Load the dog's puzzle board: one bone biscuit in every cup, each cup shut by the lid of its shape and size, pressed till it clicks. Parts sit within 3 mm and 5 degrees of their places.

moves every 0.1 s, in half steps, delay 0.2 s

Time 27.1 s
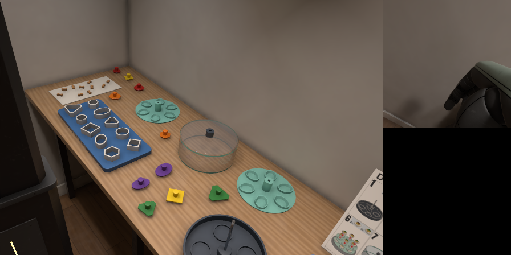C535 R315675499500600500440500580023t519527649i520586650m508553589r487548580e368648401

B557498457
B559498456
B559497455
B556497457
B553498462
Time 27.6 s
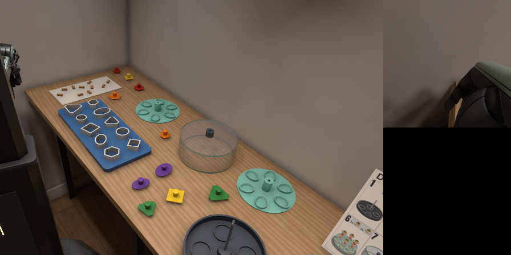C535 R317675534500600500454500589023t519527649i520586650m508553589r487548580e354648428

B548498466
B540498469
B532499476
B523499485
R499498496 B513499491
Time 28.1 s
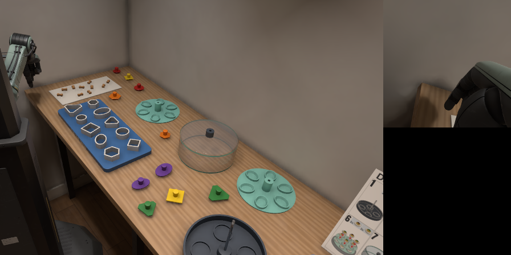C535 R324675564500600500467500594023t519527649i520586650m508553589r487548580e345648455

hold
hold
hold
hold
hold
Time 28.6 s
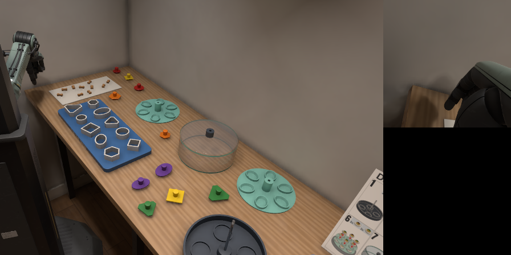C535 R325675568500600500469500595023t519527649i520586650m508553589r487548580e344648461

hold
hold
hold
B500500500 E495499
E476493
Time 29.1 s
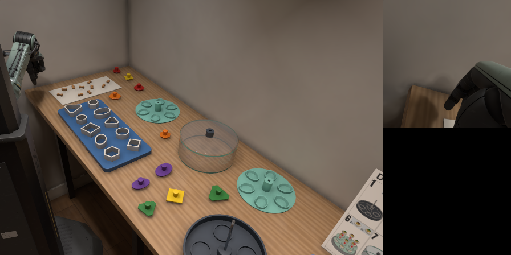C535 R325675568500600500469500595023t519527649i520586650m508553589r487548580e344648461

E445484
E411474
E384467
E368462
E365461
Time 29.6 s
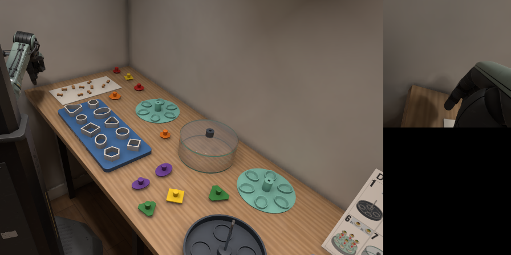C535 R325675568500600500469500595023t519527649i520586650m508553589r487548580e344648461

E377465
E403472
E438482
hold
hold
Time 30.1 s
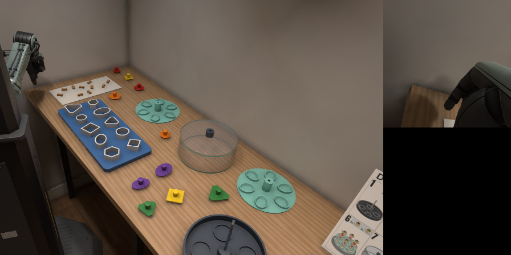C535 R325675568500600500469500595023t519527649i520586650m508553589r487548580e344648461

hold
hold
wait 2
R514502512500502500500
R530506527500504500500
R549510545500506500500
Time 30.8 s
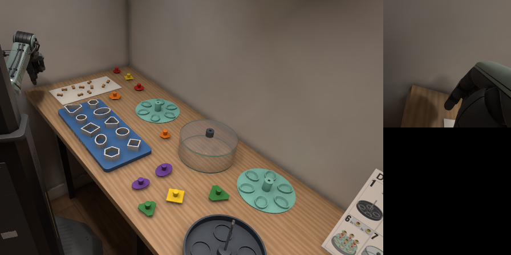C535 R325675568500600500469500595023t519527649i520586650m508553589r487548580e344648461

R567514559500508500500
R577514567502510499500
R579514570502510499500
R579514570502510499500
R578516568503512500500
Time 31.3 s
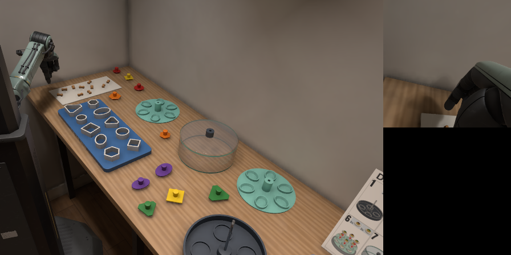C535 R340678581500600500475500597023t519527649i520586650m508553589r487548580e345647472

R578516568503512500500
R577516567502510499500
R567518559502508499500
R554520549502508499500
R536520532503506498500
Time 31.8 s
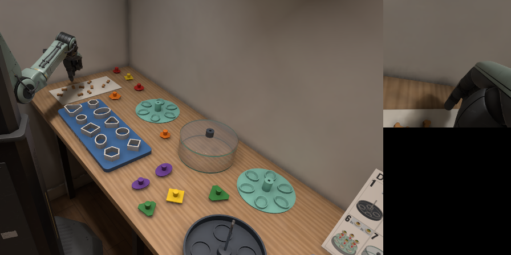C535 R361683600499600500484499599023t519527649i520586650m508553589r487548580e351643489

R519518518503504498500
R508512507
hold
hold
hold
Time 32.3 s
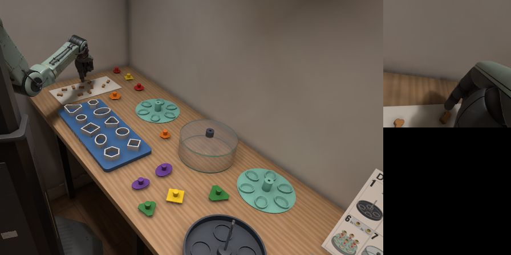C535 R371688609499600501489499599023t519527649i520586650m508553589r487548580e355640496

R503504510
R509510524500502500500
R514516540
R519524549499502498500
R516534539
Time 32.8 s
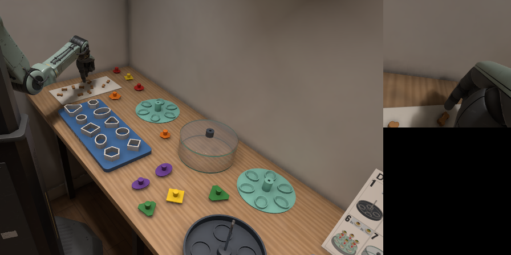C535 R372689612500600502490498599023t519527649i520586650m508553589r487548580e355640498

R508538519
R502532503
R500522500
R499516498
hold
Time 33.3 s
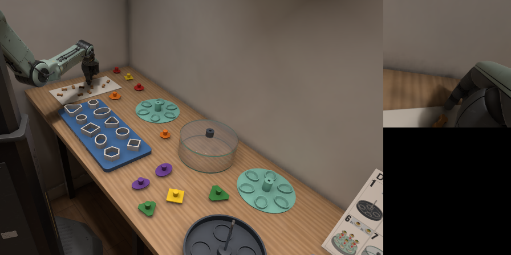C535 R375697619500600501490499600023t520527649i520586650m508553589r487548580e358635507

hold
R497504493
R496494488
R495492491
R499492496t500499500
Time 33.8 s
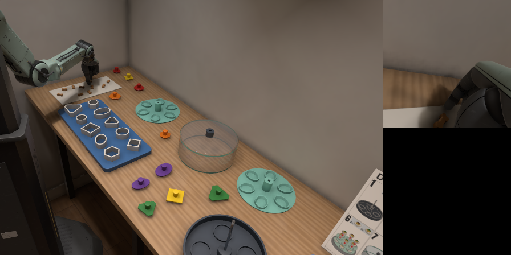C535 R374697618500600500490500600023t519527649i520586650m508553589r487548580e358635507

hold
R500500500
hold
hold
R500504500t500503500i500498500
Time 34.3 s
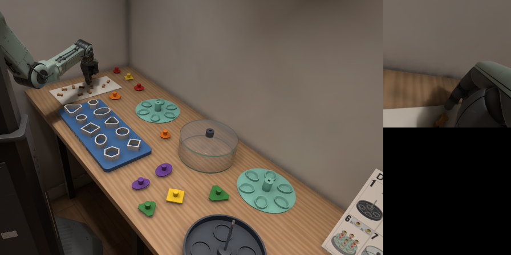C535 R374696618500600501490499600024t519526649i520586650m508553589r487548580e357636505

R500508500t500505500i500497500
hold
R500500503501500502500t500504500i500497500
Rt500504500i500497500
Rt500504500i500497500
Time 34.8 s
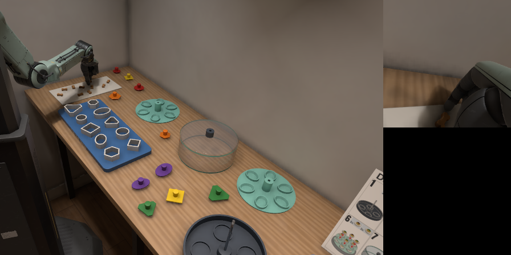C535 R374697618500600501490499600018t519531649i520584650m508553589r487548580e357636505

Rt500504500i500496500
Rt500504500
Rt500499500i500501500
Rt500503499i500497499m500500499r500500499
Rt501507498i501493498m500500496r500500497
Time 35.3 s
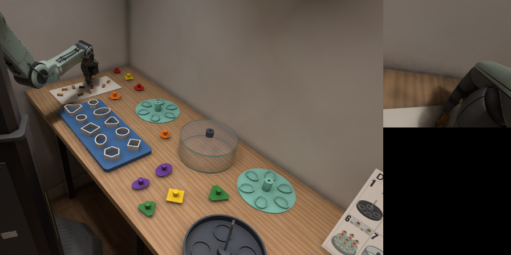C535 R374697618500600501490499600013t519535649i520581650m508553589r487548580e357636505

Rt501510498i501491498r500500496
R500498500m500500496r500500496
R500482497500502500500m500500496r500500496
R504464489500508500500i501491499m500500496r500500497
R514454466500520500500i501491498m500500496r500500497
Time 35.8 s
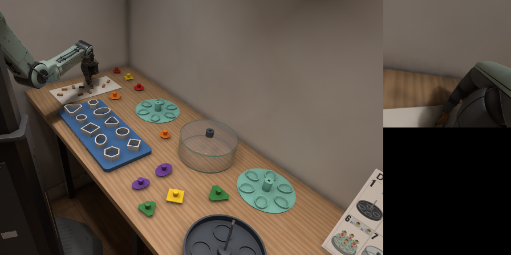C535 R374696618500600501490499600011t520536648i520579649m508553585r487548575e357636505

R525454439500530500500m500500496r500501497
R533462423500534500500
R537472414497536500500t501510497m500500497r500501497
R538482413497538500500
R538486413497538500500m500501497r500501498
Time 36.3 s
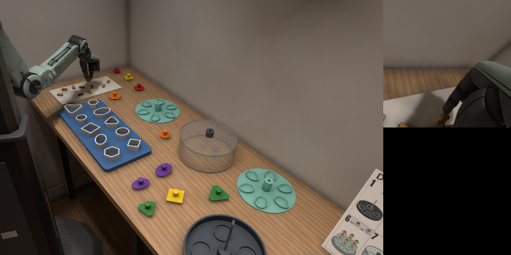C535 R380685604500600502514498599011t520536649i520579650m508553579r487549571e355642494

R537490412497538500500
R537494409499538498500r499502499
R538498410499538498500
R538500410497538500500
R538500410497538500500
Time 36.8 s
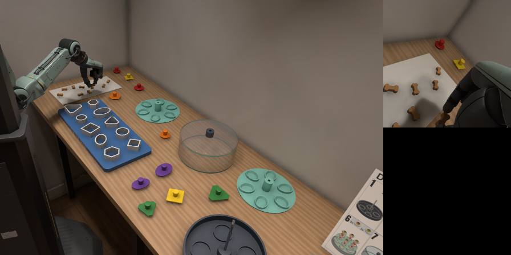C535 R390681580501600502548498588011t520536648i520579650m508554576r486551568e350647475

R538502410497538500500
R538502410499538498500
R538502410499538498500
R540502409497538500500
R540502409497538500500
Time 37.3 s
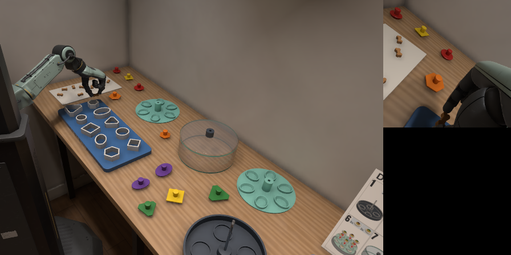C535 R401681556501600502576498565011t520536648i520579650m508554576r486552568e343648459

R538500410499538498500
R538500410499538498500
R537502409497538500500
R537502409497538500500
R538502410497538500500
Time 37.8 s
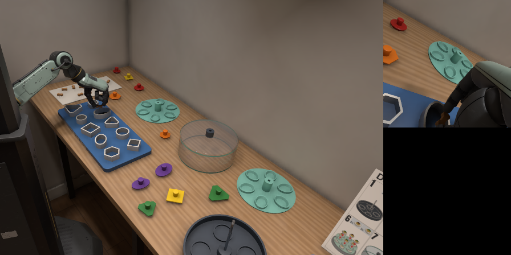C535 R412681531501600501594499535011t520536648i520579650m508554576r486552568e336647449

R538502410497538500500
R540502412499538498500
R540502409499538498500
R540500409497538500500
R538500410497538500500
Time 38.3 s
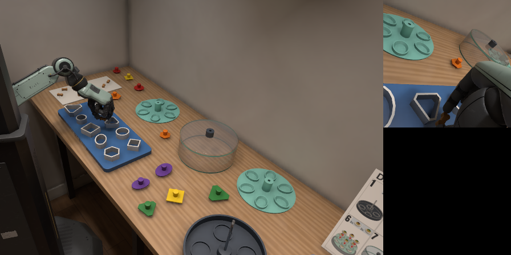C535 R422681506501600501600499500011t520536648i520579650m508554576r486552568e329646446

R538502410497538500500
R538502410497538500500
R540500409497538500500
R538502410497536500500
R534504421497534500500
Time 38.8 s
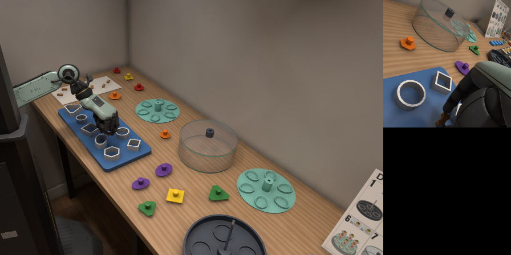C535 R432681482500600501594500465011t520536648i520579650m508554575r486552568e327646451

R530508435497528500500
R519516457497520500500
R510522477497512500500
hold
R500504497
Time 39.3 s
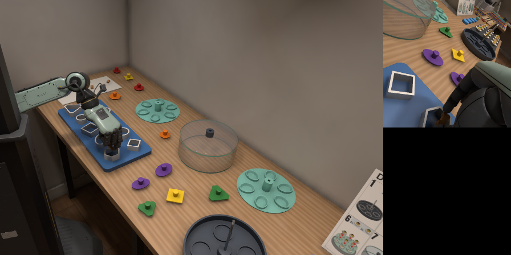C535 R440684465500600500582500442011t520536648i520579650m508554575r486552568e332647456

R500500500499500498500
hold
hold
R498506501t501506499i501493499
R500510503t500502500i500498500
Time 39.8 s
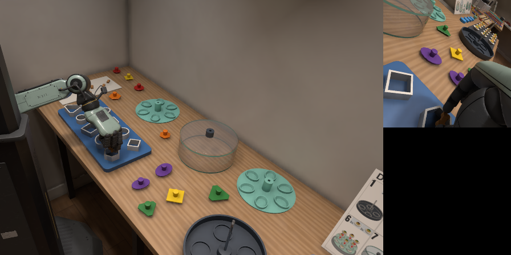C535 R440685464501600499581499441011t520536648i520579650m508554575r486552568e332647456

R500508503t500499500i500501500
hold
hold
R500498500t500499500i500501500
R500496500t500497500i499503500
R498492501t500492500i499506500m500499504r500499503
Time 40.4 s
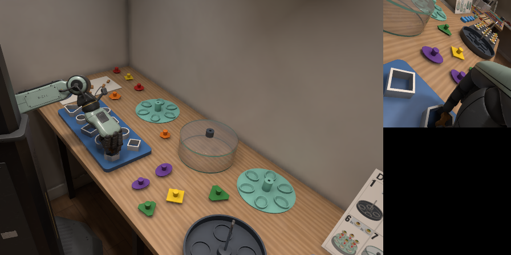C535 R440686465501600499581499441014t519535648i520581650m508554575r486552568e331647456

R493484508500498500500t500493500m500499507r501498507
R482478519500494500500i500502500m500501508r501497508
R463482543500490500500i500499500m500500507r500498507
R446492564500486500500m500499506r500499505
R439498574500484500500i500499500m500499505
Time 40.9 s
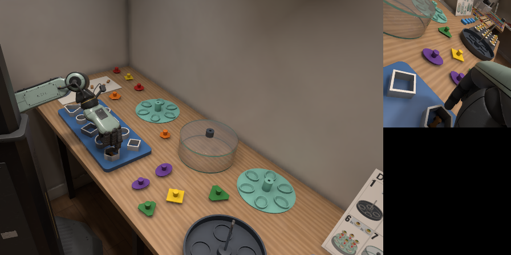C535 R438683467501600499582498443023t519527648i519587650m508553582r487549574e330647456

R439500577501482502500
R439500574501482502500r500500501
R439500574501484502500m500500501
R441502573502484503500
R442502575502484503500
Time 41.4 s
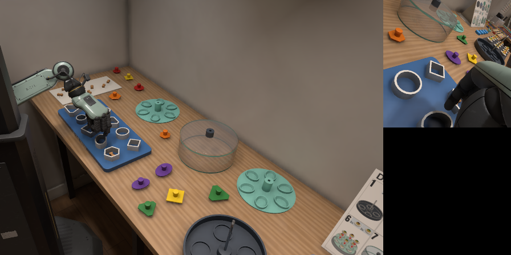C535 R422682486502600498590498456023t519527648i520586650m508552589r487548579e325645446

R440500576501484502500
R439500577501482502500
R437502578502482503500
R436502580502482503500
R434500581501482502500
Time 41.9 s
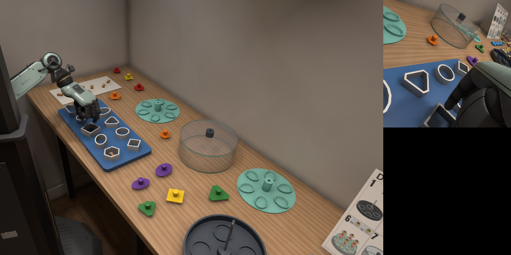C535 R406682506502600499595497470023t519527648i520586650m508552589r487548580e332645439

R434500584501482502500
R434500584501482504500
R435500582501482504500
R435500582501484502500
R434500581501482502500
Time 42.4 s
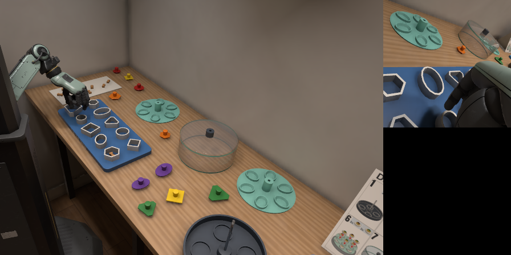C535 R388682528502600499599498486023t519527648i520586650m508552589r487548580e342647446

R433502582501482502500
R434504584501482502500
R435506582500482503500
R435510582501482504500
R434516581502482503500
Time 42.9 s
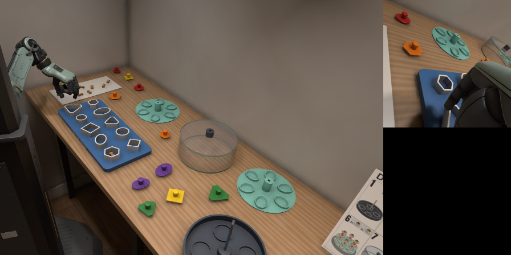C535 R369682550503600500600497503023t519527648i520586650m508552589r487548580e344648462

R437522578501482502500
R444530571501484502500
R457538555501486502500
R472542535501490502500
R488536514
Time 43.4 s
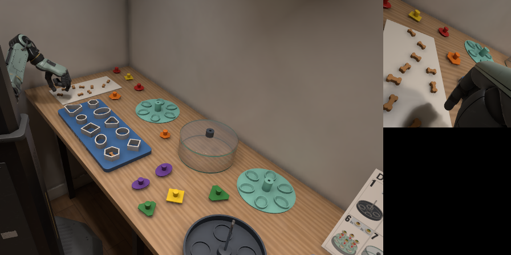C535 R352688571502600499598498519023t519527648i520586650m508552589r487548580e340646479

R498526501
R502512499
hold
hold
hold
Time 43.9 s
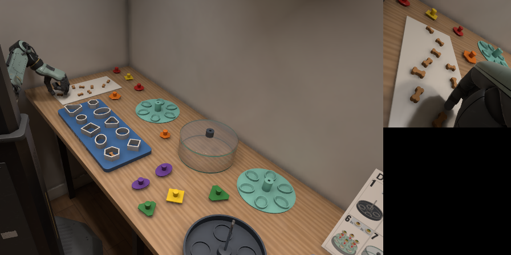C535 R348696576501600500597499523023t519527648i520586650m508552589r487548580e339645481

R501504502500498500500t500503500i500497500
R501508502t500504500i500495500
Rt500504500
Rt500504500i501495500
R501500502i500495500
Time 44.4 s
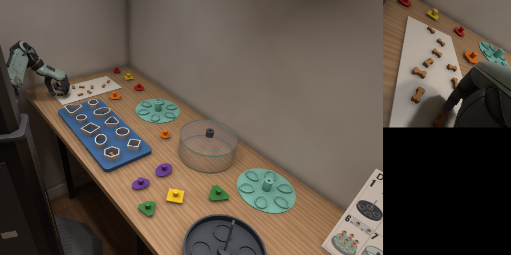C535 R349697576501600500597499524020t519529648i520584650m508552589r487548580e339645481

Rt500503500i500495500
Rt500504500i500495500
Rt500502499i500497499
Rt501506498i501494498m500500498r500500498
Rt501510498i501491497m500500496r500500496
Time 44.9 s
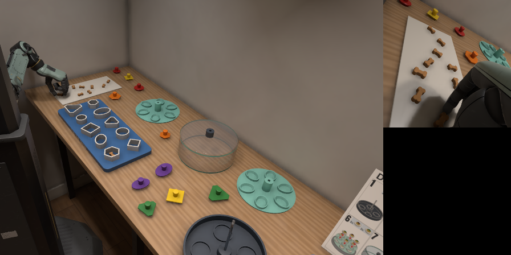C535 R349697576501600500597499524014t519532649i520578650m508552589r487548580e339645481

hold
Rm500500496r500500496
R500498500i501491498m500500496r500500497
R500482497m500500496r500500497
R507464492500504500500m500500496r500501497
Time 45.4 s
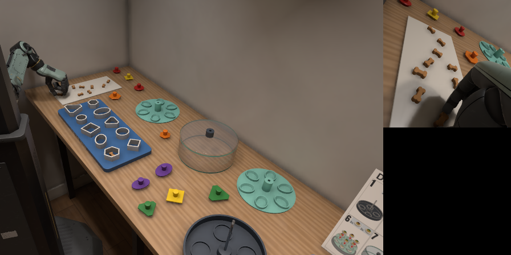C535 R349697576501600500597499524012t519533649i521577650m508552585r487548575e339645481

R523454471500512500500
R543454448500516500500m500500496r500501497
R556462429500520500500
R563472422500522500500i501492498m500501497r500501497
R564480420499522498500
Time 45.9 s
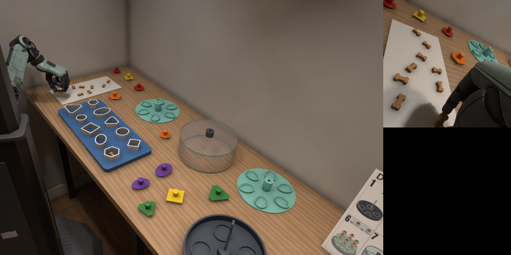C535 R354687570501600500599499517012t519533649i521576650m509553579r487549571e340646477

R564486420499520498500
R565490418499520498500m500501499r500502499
R566494416499522498500
R566498416499522498500
R566500419499522498500
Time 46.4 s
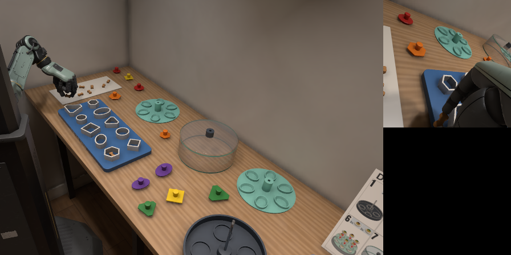C535 R371682549501600501600499497013t519533649i521577650m509554576r487551568e344648462

R566500419499522498500
R565500418497522500500
R565502418499522498500
R566502419498522497500
R566500419498522497500
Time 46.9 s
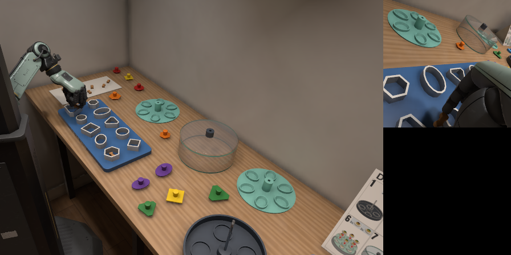C535 R389681526500600500597500477013t519533649i521577650m509554576r487552567e341647448

R566500419499520498500
R566500419499520498500
R564500420498520497500
R563500422499520496500
R561502423499520496500
